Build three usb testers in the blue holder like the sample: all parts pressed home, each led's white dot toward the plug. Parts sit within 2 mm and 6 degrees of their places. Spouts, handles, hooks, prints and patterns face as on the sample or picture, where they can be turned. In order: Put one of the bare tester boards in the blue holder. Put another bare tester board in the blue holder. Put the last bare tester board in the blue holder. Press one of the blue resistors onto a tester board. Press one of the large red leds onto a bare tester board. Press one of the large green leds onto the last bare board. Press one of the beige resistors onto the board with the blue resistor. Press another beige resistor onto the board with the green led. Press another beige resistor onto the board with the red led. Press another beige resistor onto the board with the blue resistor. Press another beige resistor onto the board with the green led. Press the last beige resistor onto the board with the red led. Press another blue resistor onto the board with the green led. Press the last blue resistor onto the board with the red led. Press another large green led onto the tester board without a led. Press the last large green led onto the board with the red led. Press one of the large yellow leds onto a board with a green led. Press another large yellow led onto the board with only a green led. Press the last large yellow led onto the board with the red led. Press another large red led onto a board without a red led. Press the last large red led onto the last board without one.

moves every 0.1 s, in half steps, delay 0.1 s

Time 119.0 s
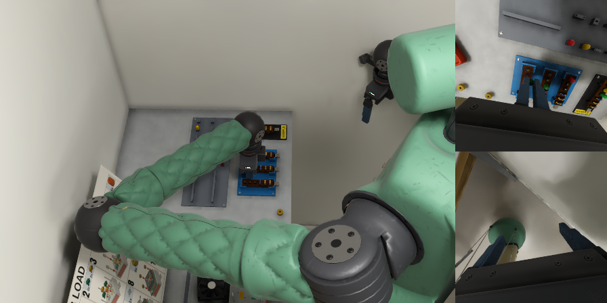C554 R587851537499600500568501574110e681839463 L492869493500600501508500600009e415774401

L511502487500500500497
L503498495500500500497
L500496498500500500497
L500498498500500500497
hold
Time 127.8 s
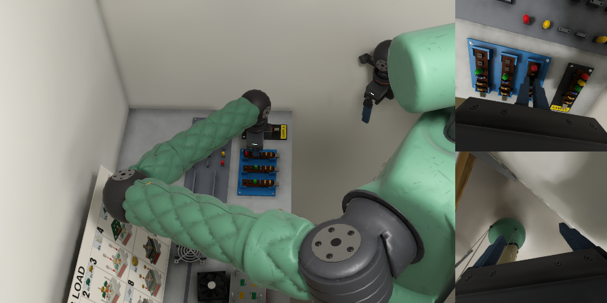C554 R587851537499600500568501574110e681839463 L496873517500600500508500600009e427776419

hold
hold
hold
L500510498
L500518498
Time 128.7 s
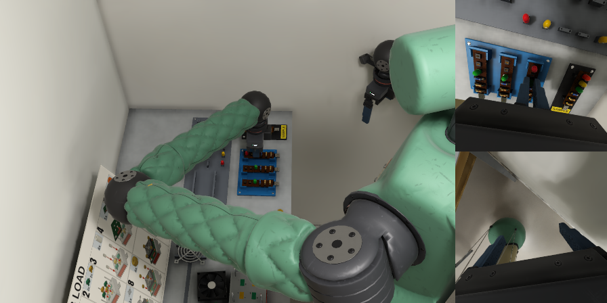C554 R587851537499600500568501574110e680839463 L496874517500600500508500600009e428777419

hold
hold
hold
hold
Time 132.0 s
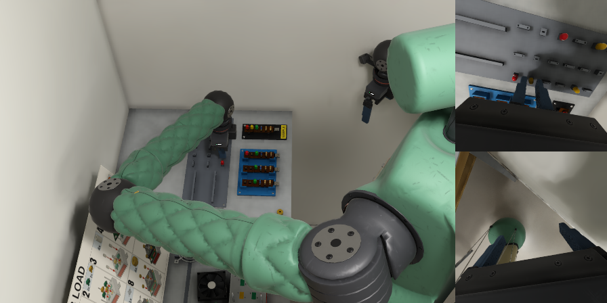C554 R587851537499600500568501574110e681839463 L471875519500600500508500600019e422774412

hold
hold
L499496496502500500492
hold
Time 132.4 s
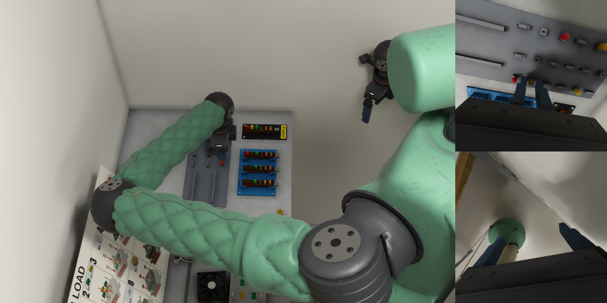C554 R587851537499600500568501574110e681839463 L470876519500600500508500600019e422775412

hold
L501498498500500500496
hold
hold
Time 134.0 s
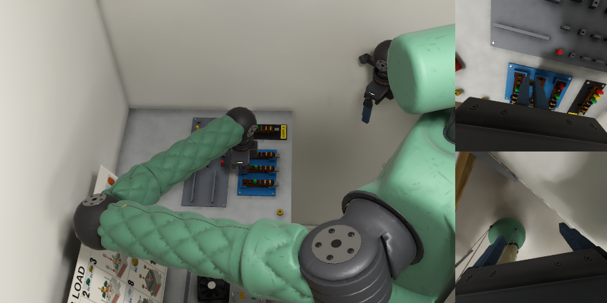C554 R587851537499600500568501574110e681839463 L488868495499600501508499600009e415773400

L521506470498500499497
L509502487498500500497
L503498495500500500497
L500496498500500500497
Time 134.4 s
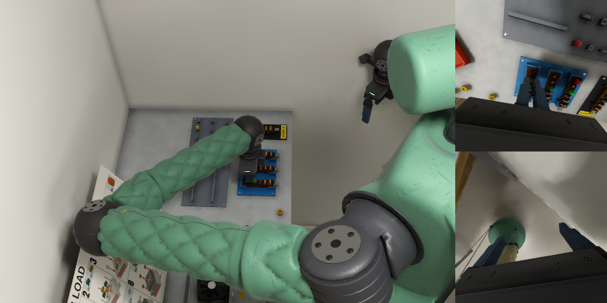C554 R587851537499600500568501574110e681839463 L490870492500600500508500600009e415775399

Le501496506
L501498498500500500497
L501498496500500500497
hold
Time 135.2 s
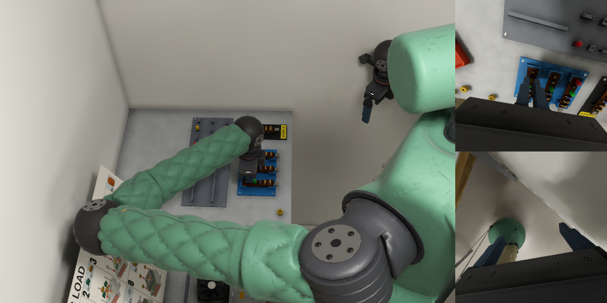C554 R587851537499600500568501574110e681839463 L490871491500600500508500600009e415774399

L500510498502500500500
L500506498
L499506496
hold
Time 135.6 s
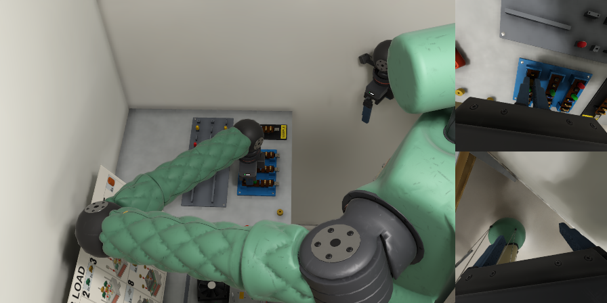C554 R587851537499600500568501574110e681839463 L490873492500600500508500600009e416776399

hold
L501512498
L501520498
hold
hold
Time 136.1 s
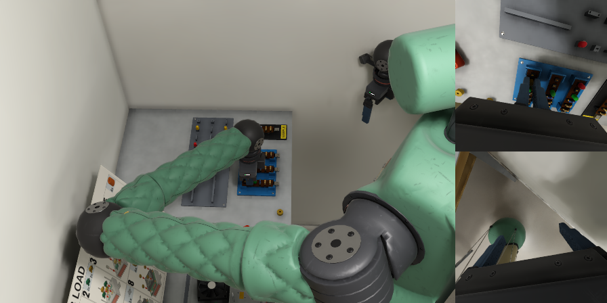C554 R587851537499600500568501574110e680839463 L490874492500600500508500600009e416776399

L499508496
L499502496
L499500496
hold
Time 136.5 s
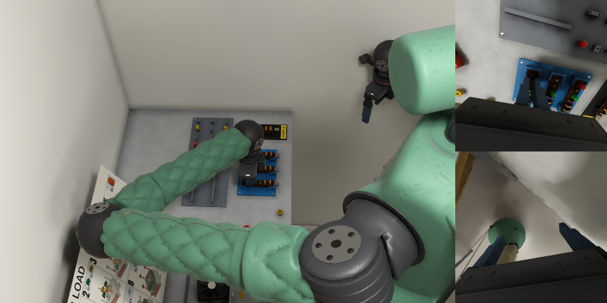C554 R587852537499600500568501574110e680839464 L490874492500600500508500600009e416777399

hold
L499500496500500500510
L499498496
hold
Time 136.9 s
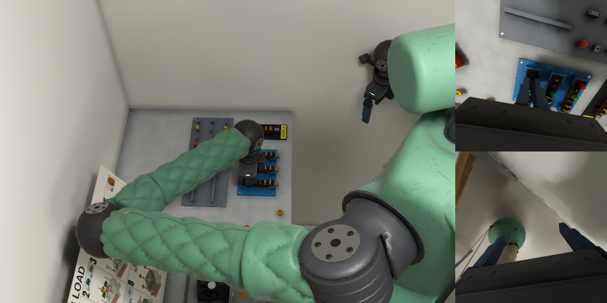C554 R587851537499600500568501574110e681839463 L490874492500600500508500600019e416777399

L501496498
hold
hold
L501492498
L500484498
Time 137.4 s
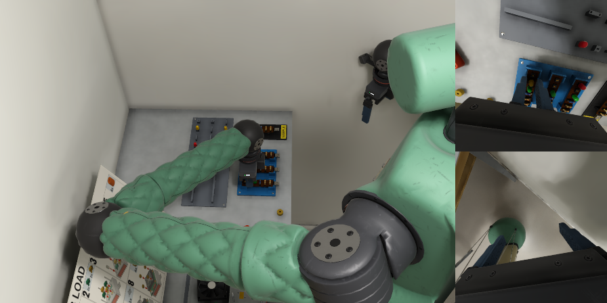C554 R587851537499600500568501574110e681839463 L490874492500600500508500600019e416777399

L497478503
L495476512
L489478530e505484528
L482482552
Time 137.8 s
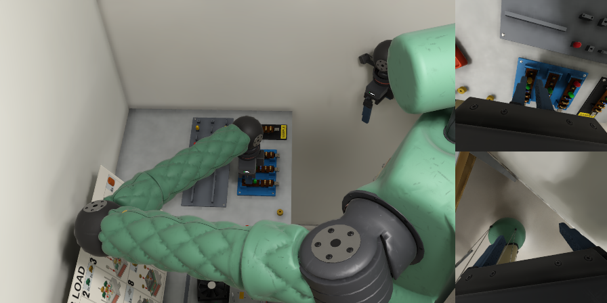C554 R587851537499600500568501574110e681839463 L490870494500600500508500600019e415774401

L473488573
L470494586
L468496593
L468498593
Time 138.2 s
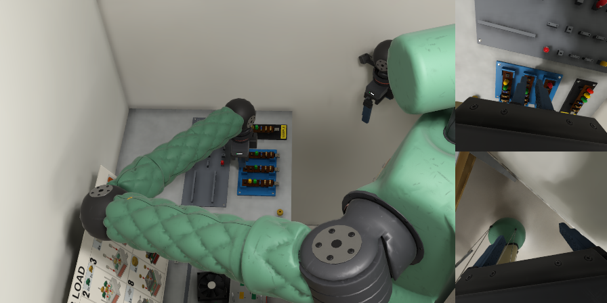C554 R587851537499600500568501574110e681839463 L485868508500600500508500600019e419772409

L466496595e539496564
L466498593
L468502586
L472512577
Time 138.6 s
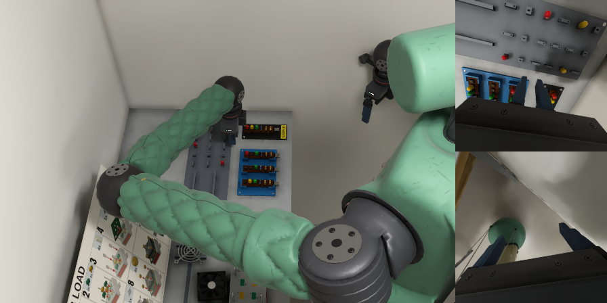C554 R587851537499600500568501574110e681839463 L477868529500600500508500600019e426772421

L478514561
L485512539
L492506516
L497500505
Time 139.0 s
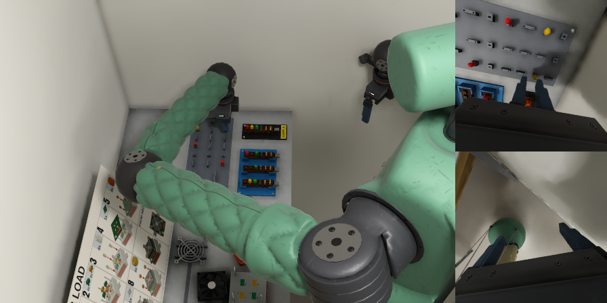C554 R587851537499600500568501574110e681839463 L473872543501600499508500600019e434774430

L500498498
hold
hold
L500504498
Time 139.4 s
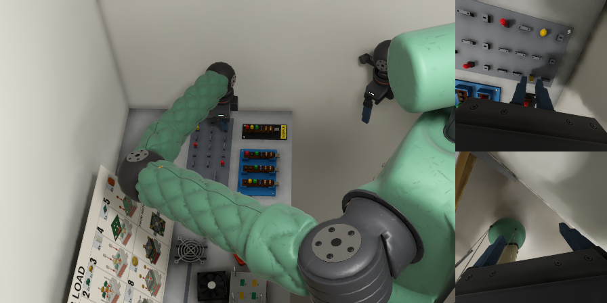C554 R587851537499600500568501574110e681839463 L472872544500600500508500600019e435774430

L500512498
L501516498
L501514498
L501508496
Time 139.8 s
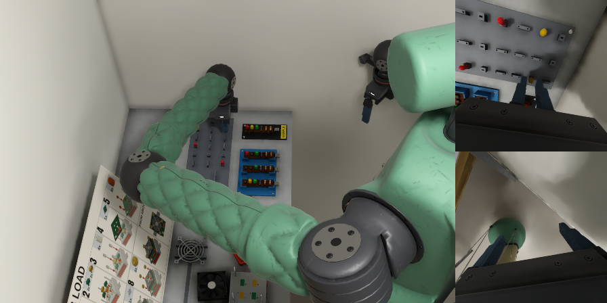C554 R587851537499600500568501574110e681839463 L472875544500600500508500600019e436776431

L499502496
hold
L501498498
L501498498500502500492e512498514
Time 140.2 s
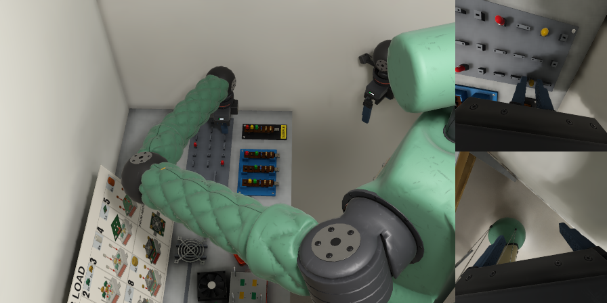C554 R587851537499600500568501574110e681839463 L472876544500600500508500600019e436777431

hold
L500494498500500500496
hold
L500494498500500500497
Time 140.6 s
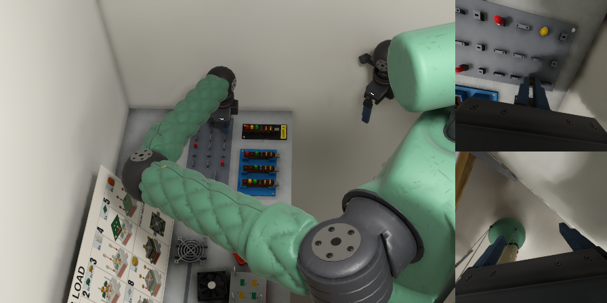C554 R587851537499600500568501574110e681839463 L472876544500600500509500600009e436776431

L500482498
L501470496502500500497
L505462486502500500497
L512464474500500500497
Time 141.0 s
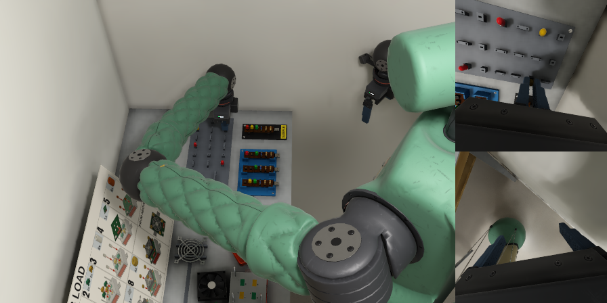C554 R587851537499600500568501574110e681839463 L472873544500600500509500600009e435774431

L519470454500500500497
L530480437500500500497
L538490420500498500497e473498466
L544496411500498500497e472500464
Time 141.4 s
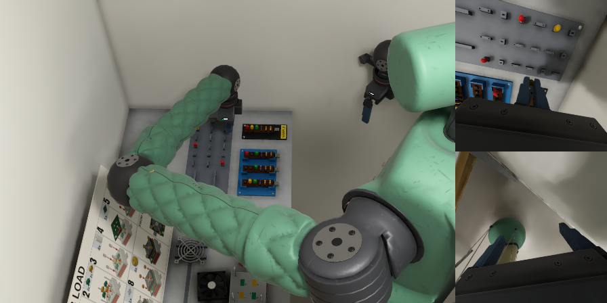C554 R587851537499600500568501574110e681839463 L476868535500600501509499600009e429772424

L544498404500500500497
L545502406498500500497
L542504413498500500497
L535506427500500498497
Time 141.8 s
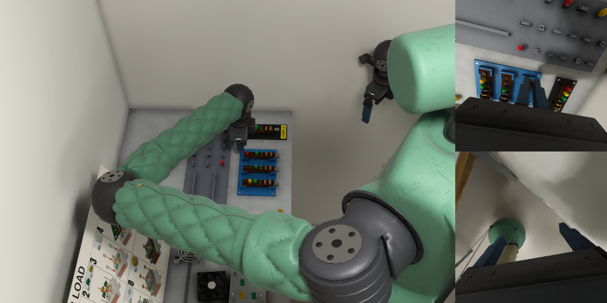C554 R587851537499600500568501574110e681839463 L486868516499600501508499600009e422772414

L524506449500500498497
L514506466500500500497
L506502482498500500497
L502498493498500499497
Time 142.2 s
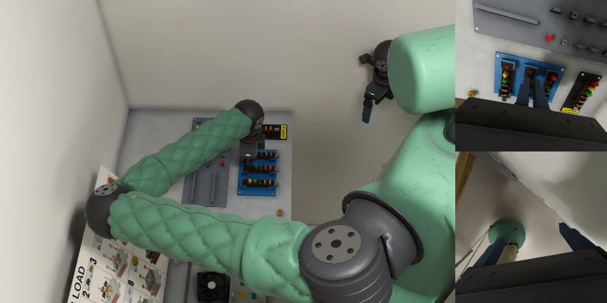C554 R587851537499600500568501574110e681839463 L491869505500600501508499600009e419774409

L501496498500500498497e504498507
L501498498500500500497e504498507
L500498498500500500497e504500507
L500496498500500500497
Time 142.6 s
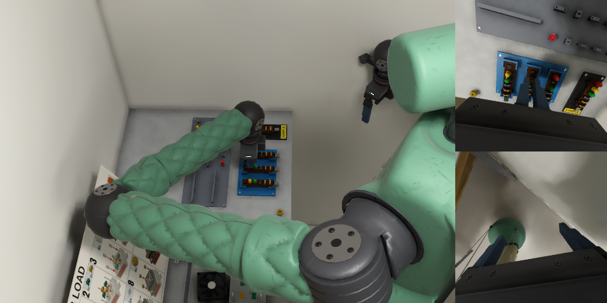C554 R587851537499600500568501574110e681839463 L491870504500600500508500600009e419774409

L499498496
L500504498
L500512498
L500512498
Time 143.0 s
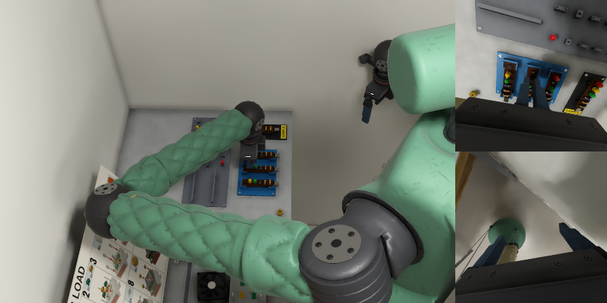C554 R587851537499600500568501574110e681839463 L491870504500600500508500600009e420774409

L499510496
L500508498
L501506498
hold
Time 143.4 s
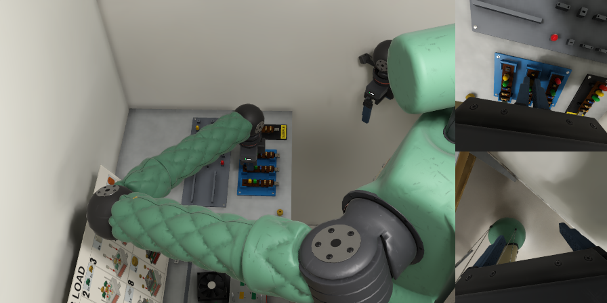C554 R587851537499600500568501574110e681839463 L491873504500600500508500600009e420776409

hold
L500500498
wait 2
L500508498
L500516498
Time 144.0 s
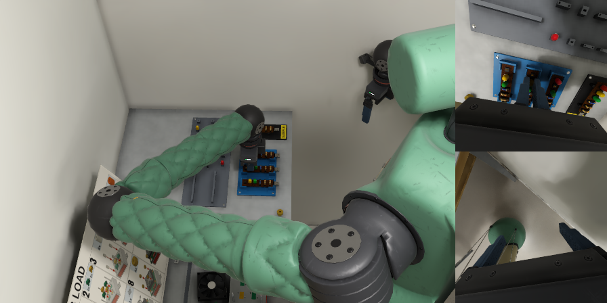C554 R587851537499600500568501574110e680839463 L491874504500600500508500600009e420776409

L499516496
hold
L499508496
L499500496
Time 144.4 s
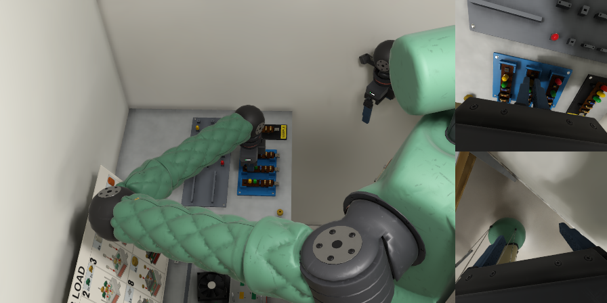C554 R587851537499600500568501574110e680839464 L491874504500600500508500600009e421777409

L499498496
hold
hold
hold
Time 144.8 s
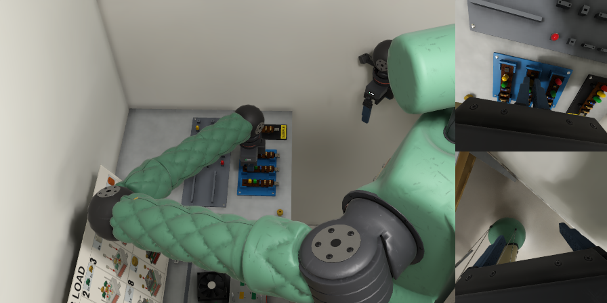C554 R587851537499600500568501574110e680839463 L491874504500600500508500600009e420776409

hold
L500498498500500500510
hold
hold
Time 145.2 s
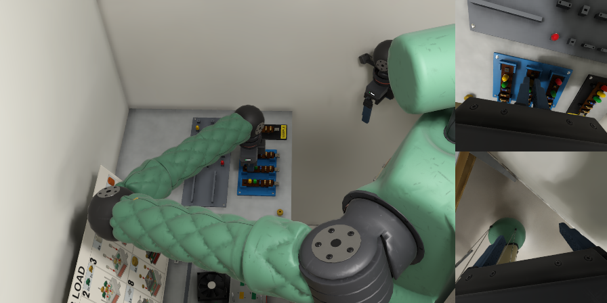C554 R587851537499600500568501574110e680839463 L491874504500600500508500600019e420777409

hold
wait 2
L501494498
L501488498
L500480498
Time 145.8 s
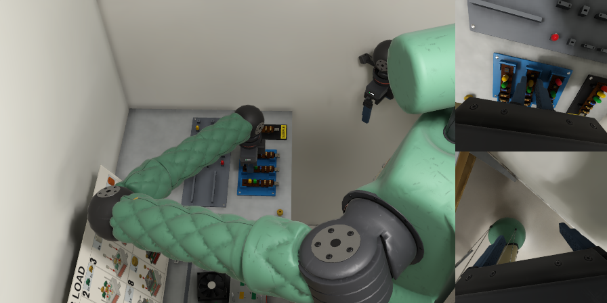C554 R587851537499600500568501574110e681839463 L491874504500600500508500600019e420776409

L491476504
L481476515
L465480532
L448486548e506484523
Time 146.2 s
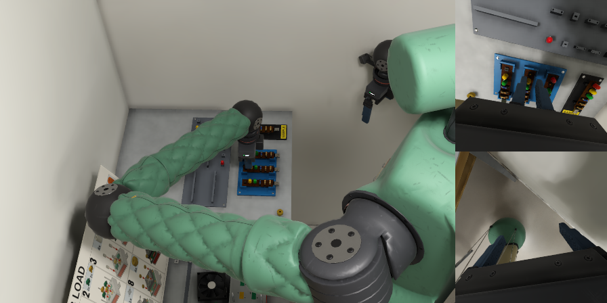C554 R587851537499600500568501574110e681839463 L489870506500600500508500600019e420774409

L435492562e512486530
L427496572e517492533
L425498572e522498538
L423496573502500501500e524498539
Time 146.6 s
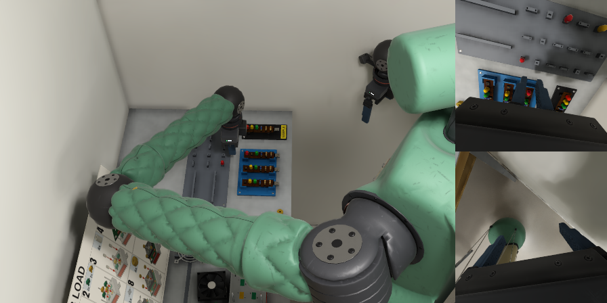C554 R587851537499600500568501574110e681839463 L476868519500600499508501600019e421771414

L425498572e530500544
L425500570e533502549
L432506565
L440512556
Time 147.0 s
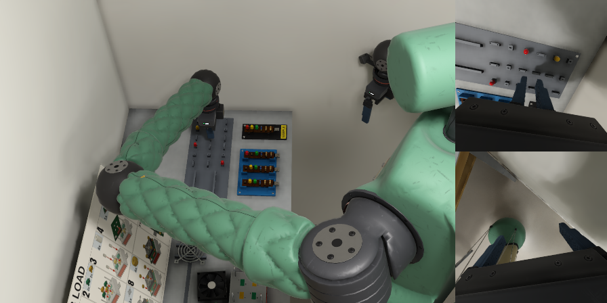C554 R587851537499600500568501574110e681839463 L460869536500600500508500600019e426770422

L460512539
L476510520
L489504507
hold
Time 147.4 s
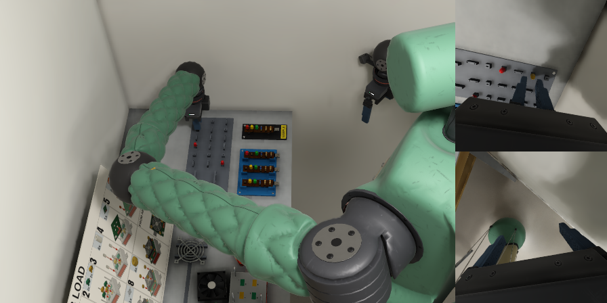C554 R587851537499600500568501574110e681839463 L450872546500600500508500600019e431772428

hold
hold
L500504498
L500512500
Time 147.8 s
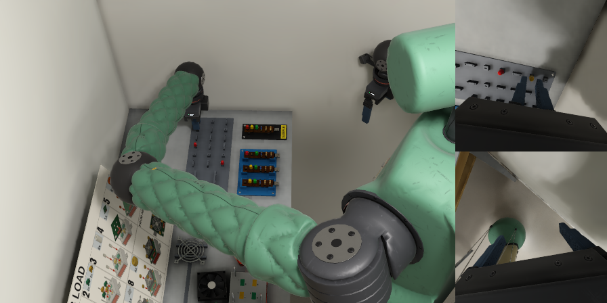C554 R587851537499600500568501574110e681839463 L450872546500600500508500600019e431772428

L500516500
L501514498
L501508496
L501502496500500500492
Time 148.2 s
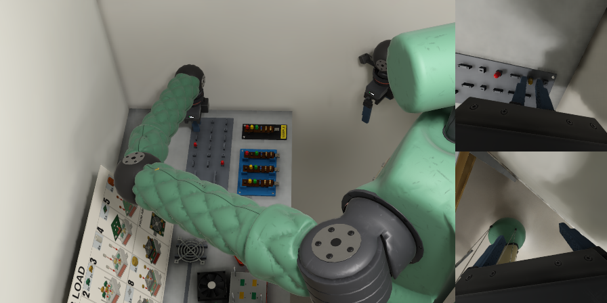C554 R587851537499600500568501574110e681839463 L450876546500600500508500600019e433774429

hold
hold
L500498498500500500496
hold
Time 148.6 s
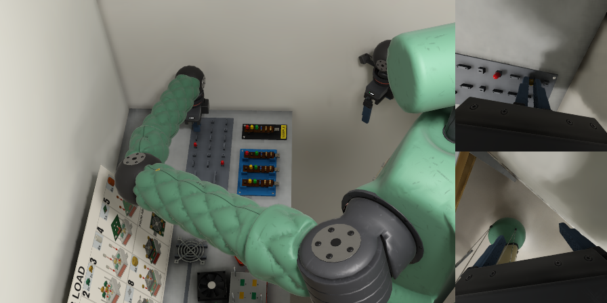C554 R587851537499600500568501574110e681839463 L450876546500600500508500600011e433775429

hold
L501494496
L501482496500500500497
L501470496500498500497e500486508
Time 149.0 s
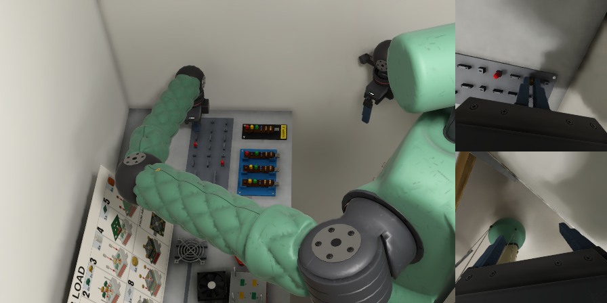C554 R587851537499600500568501574110e681839463 L450876546500600500508500600009e433775429

L505462495500490500497
L512462491502476500497
L522472482500452500497
L532482473500432500497
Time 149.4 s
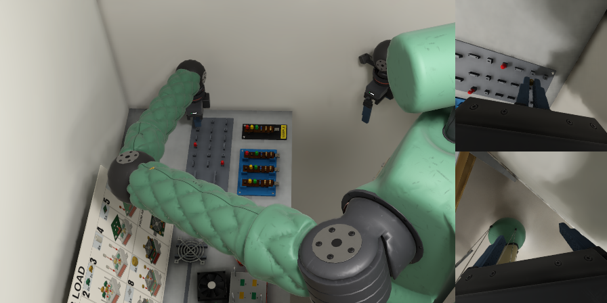C554 R587851537499600500568501574110e681839463 L452869545500600500495500600009e430771427

L544490468500414500497e512562472
L546496468500406500497e520586464
L547500464500400500500e519572470
L545498466500400500500e513548478
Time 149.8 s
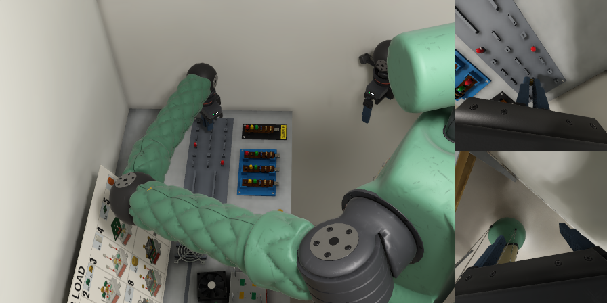C554 R587851537499600500568501574110e681839463 L460867539500600500436500577009e430781420

L549498465500398500497e514544482
L547498466500400500497e516544482
L547498466500400500497e518546481
L547498466500400498497e522548480
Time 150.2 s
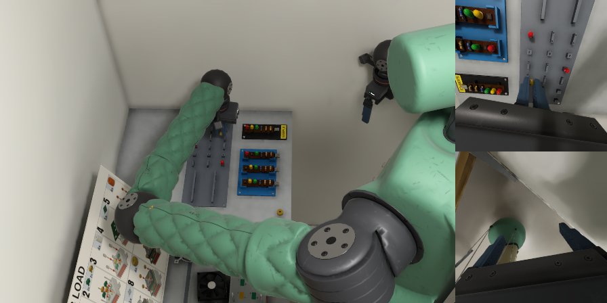C554 R587851537499600500568501574110e681839463 L472867531499600500400499502009e432793412

L549498465500400498497e526552479
L551496465500394500497e530556478
L551500465500394500500e534560479
L549500465500396500500e538560478
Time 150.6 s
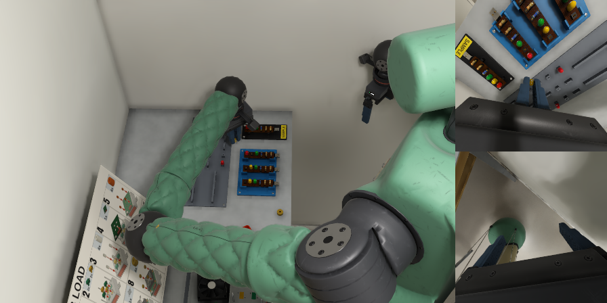C554 R587851537499600500568501574110e681839463 L482868524500600500426500433009e437804406

L547502466500400500500e532546482
L540504471500412500500e530538486
L530506478500434500497e528534489
L520508483500456500497e523528494
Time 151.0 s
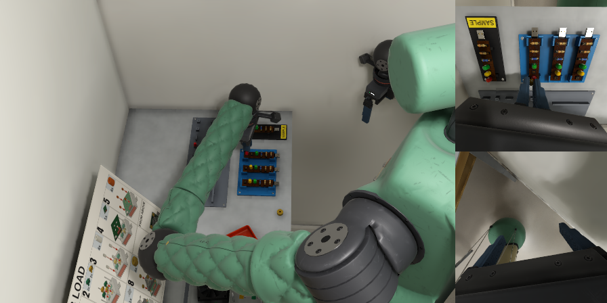C554 R587851537499600500568501574110e680839463 L490869518500600500477500403009e442812402

L512502491500476500497
L505500495500490500497
L501498498500498500497
L500496498500500500497
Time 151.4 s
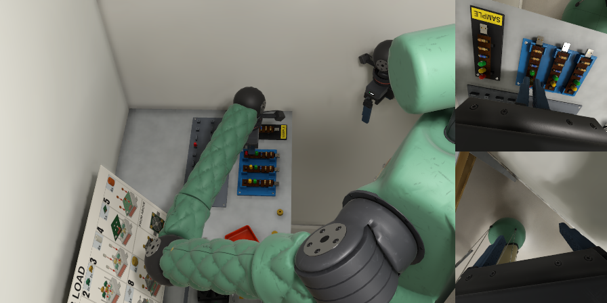C554 R587851537499600500568501574110e680839464 L492870517500600500493500400009e445816400

L500496498500502500497
hold
hold
L500504498
